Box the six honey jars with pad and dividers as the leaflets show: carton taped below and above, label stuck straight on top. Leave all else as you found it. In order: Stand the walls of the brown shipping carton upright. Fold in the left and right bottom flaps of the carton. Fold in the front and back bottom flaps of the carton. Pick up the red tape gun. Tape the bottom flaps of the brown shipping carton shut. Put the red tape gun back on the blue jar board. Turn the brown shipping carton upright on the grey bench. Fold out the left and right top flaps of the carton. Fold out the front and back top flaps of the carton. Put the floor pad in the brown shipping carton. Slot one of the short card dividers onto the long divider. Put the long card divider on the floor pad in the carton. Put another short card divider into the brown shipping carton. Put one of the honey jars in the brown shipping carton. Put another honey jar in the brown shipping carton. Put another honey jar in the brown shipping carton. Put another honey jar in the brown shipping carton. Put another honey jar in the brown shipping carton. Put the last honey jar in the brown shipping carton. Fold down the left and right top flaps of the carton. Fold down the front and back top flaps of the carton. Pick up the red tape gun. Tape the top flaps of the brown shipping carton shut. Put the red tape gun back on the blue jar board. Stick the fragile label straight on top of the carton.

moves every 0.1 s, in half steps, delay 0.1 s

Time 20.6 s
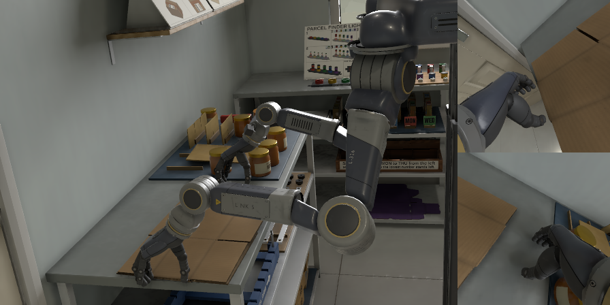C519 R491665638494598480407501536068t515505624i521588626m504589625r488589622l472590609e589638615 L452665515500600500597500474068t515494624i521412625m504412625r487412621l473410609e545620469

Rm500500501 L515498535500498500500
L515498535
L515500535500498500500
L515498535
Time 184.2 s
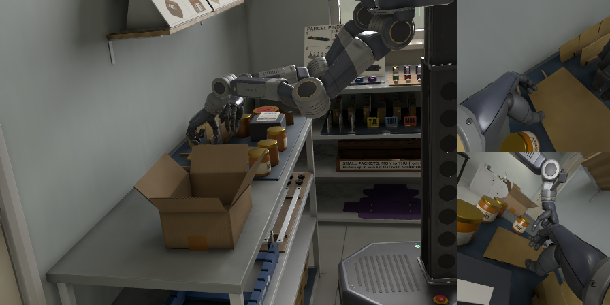C519 R492649728481585450469447421029t515525624i524569625m506569625r490540565l479539560e583617783 L467648697507598519596498473048t515484625i524422626m506421625r490460566l479461560e552602633

Lt500491499i500506499m500505499r500500498l500500499
Lt500500499i500501500m500501500r500500499l501500500
Lt500499500m500501500r500500501l501500500
Li500498500r500500501
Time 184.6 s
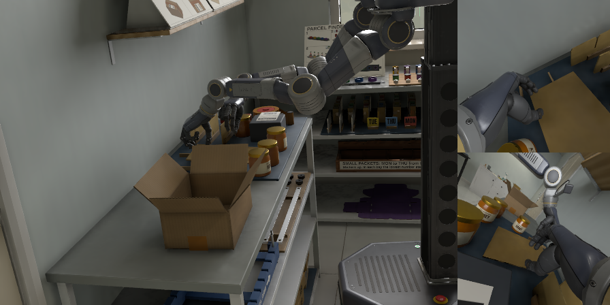C519 R492649728481585450469447421031t515524624i524570625m506570625r490540566l479539560e583617783 L463649697505598520598499480038t515479624i524427625m506425625r490460565l479461559e551601636

hold
hold
hold
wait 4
L507514497
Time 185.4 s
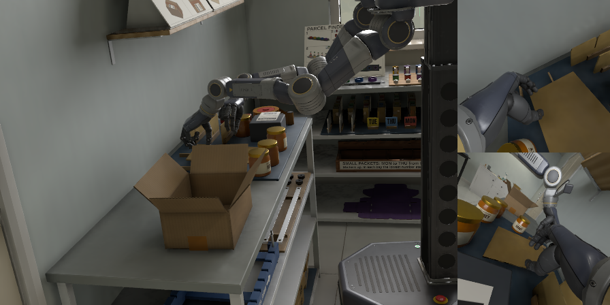C519 R492649728481585450469447421031t515524624i524570625m506570625r490540566l479539560e583617783 L463649697505598520598499480042t515481625i524425625m506425625r490460566l479461560e551601636

L509530497
L511534495
L508530496
L505522496500498500500
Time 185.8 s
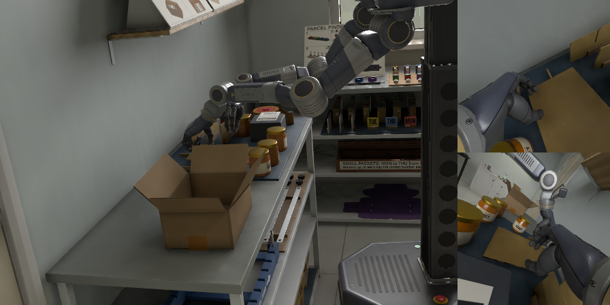C519 R492649728481585450469447421031t515524624i524570625m506570625r490540566l479539560e583617783 L465655697505598520598499480042t515481625i524425625m506425625r490460566l479461560e552603636

L504514501
L503508499
L503508499
L503508499
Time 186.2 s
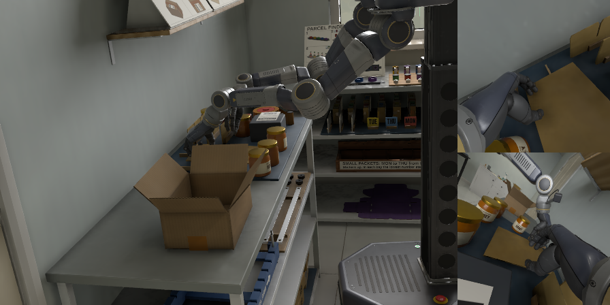C519 R492649728481585450469447421031t515524624i524570625m506570625r490540566l479539560e583617783 L465659697505598520598498481042t515481625i524425625m506425625r490460566l479461560e553605636

L503508499
L503508499
L503508499
L503506499
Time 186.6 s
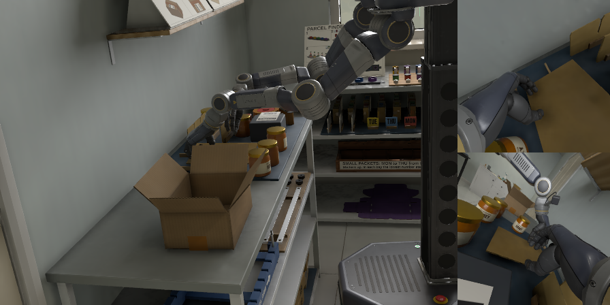C519 R492649728481585450469447421031t515524624i524570625m506570625r490540566l479539560e583617783 L465661697505598520598499481042t515481625i524425625m506425625r490460566l479461560e553605637

hold
hold
hold
R502518494
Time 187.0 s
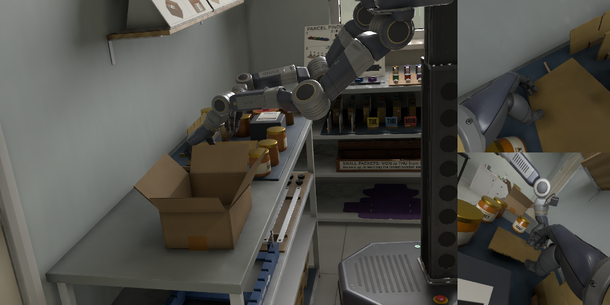C519 R492649728481585450469447421031t515524624i524570625m506570625r490540566l479539560e583617783 L465662697505598520598499481042t515481625i524425625m506425625r490460566l479461560e554606637

R502538489502500501500
R503544488
R503538488
R501524484
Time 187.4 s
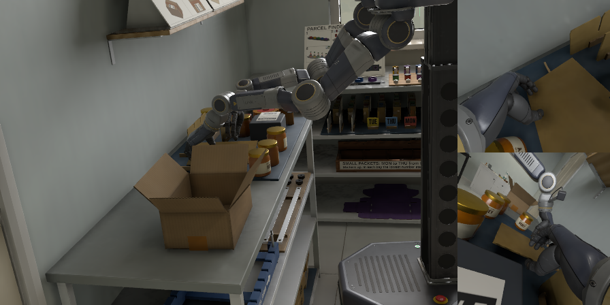C519 R492656726481585451469447421031t515524624i524570625m506570625r490540566l479539560e582619780 L465662697505598520598499481042t515481625i524425625m506425625r490460566l479461560e554606637

R499512480
R497506479
R497504479
R499502477
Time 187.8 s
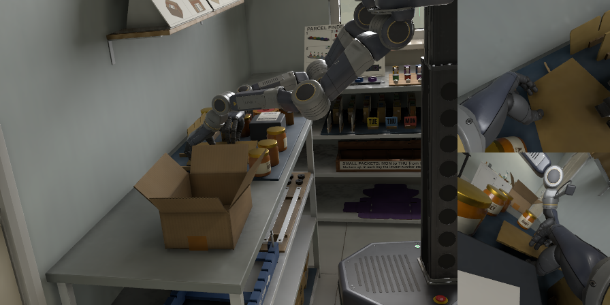C519 R491660722481585451469447421031t515524624i524570625m506570625r490540566l479539560e581619778 L465662697505598520598499481042t515481625i524425625m506425625r490460566l479461560e554606637

R499502480t500504500i500496500m500496500e492496494
R499500487t500505499i500498500m500497499r500500499l500500499e491492499
R501496496t500503500i500498500m500497500r499500500l499500500
R503494499t500504500i500496500m500495500
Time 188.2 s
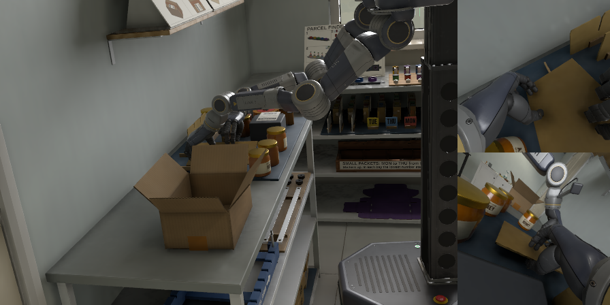C519 R491661718481585451469447421026t515527624i524567625m506567625r490540566l479539560e580618776 L465662697505598520598499481042t515481625i524425625m506425625r490460566l479461560e554606637

R504494501
R503494499t500499500i500495500m501500500l501500500
R503496499i500495500m500500499
R502496501i500495500
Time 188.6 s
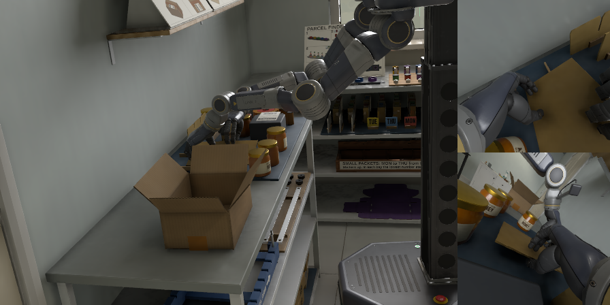C519 R491660718481585451469447421021t515528625i524563625m506565626r490540566l478539560e580618777 L465662697505598520598499481042t515481625i524425625m506425625r490460566l479461560e554606637

R502494501t500506499i500499499m500497499
Rt501514496i499497498m500494498r501501498l500500498
Rt502521494i499494497m500491497r501500497l501500497
Ri499492498m499491497r500500497
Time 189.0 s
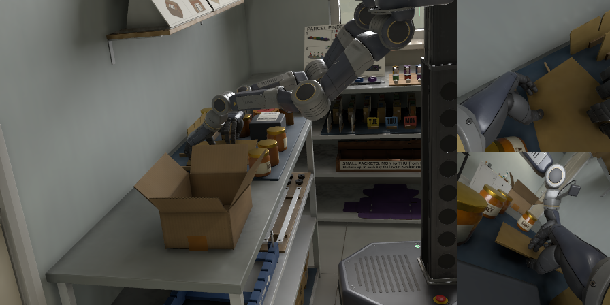C519 R491659718481585451469447421017t515530624i524561625m506563625r490540566l479539559e580618777 L465662697505598520598499481042t515481625i524425625m506425625r490460566l479461560e554606637

Rt501515495m499490496r500500497l501501497
Rt501513496i498491497m499489496r500500497
Rr500500497l500500498
Rr500500497l500500498 L501498498
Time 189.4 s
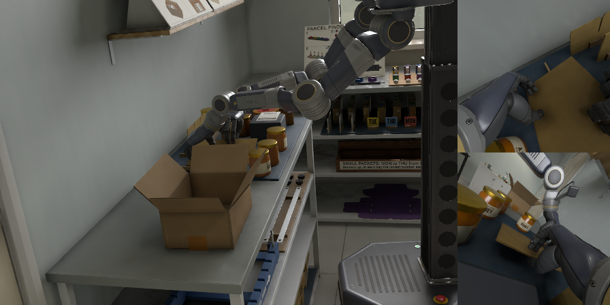C519 R491659718480584450470446421013t515534623i524561625m506563625r490540561l479540555e580618777 L465661697505598520598499481042t515481625i524425625m506425625r490460566l479461560e554606637

L500482490
Ri499492497r500501497l500501498 L498462482e492484483
L496452478
R501500498 L499448477
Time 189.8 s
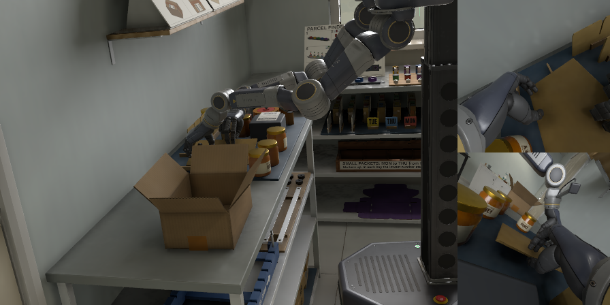C519 R491659718480584450470446422013t515534623i523560625m506563625r491540558l479540553e580618777 L464658695505598520598499481042t515481625i524425625m506425625r490460566l479461560e553604635

R502482494r499501499l500501499 L519432476500502500500
R501462491 L542416471497502501500
R501454488 L565432457494502501500e526504438
R501452488t500510497i499494498m500491496r500502499 L584462448494504501500e544518433
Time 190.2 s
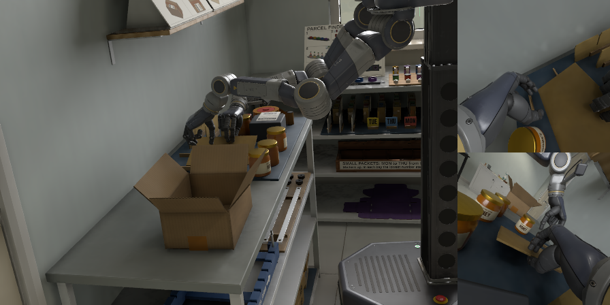C519 R490655717480584450470446421008t516537622i523558624m506561624r490541557l478541552e581618778 L468643689505598519598499480042t515481625i524425625m506425625r490460566l479461560e554603627

R500450486m500492496 L594486443492504502500e558532436
R500450483t500509497i499495498m500493497 L599496440492504502500e568536443
R498454482i500495499 L602500439492504502500e577536448
R497454479i500494499 L602500439490506500500
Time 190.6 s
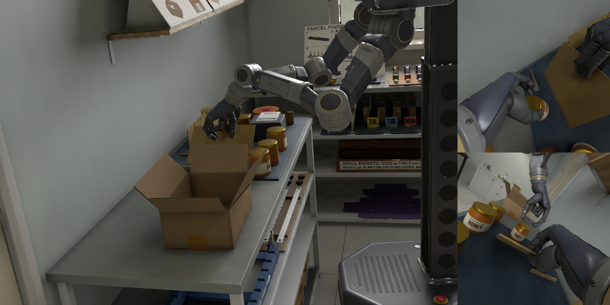C519 R490644714481585451469447421001t515540622i522556623m506556622r490543556l478541551e579616780 L487638676503599514598500478042t515481625i524425625m506425625r490460566l479461560e567609612

R498456474 L602502439490506500500
R498456474t500509498i499494498m500494498 L602502439490504500500
R497452479i499494498 L602500439490504500500e597524475
R498448482t500509497i499493497m499493497 L604500440490506500500e603518476
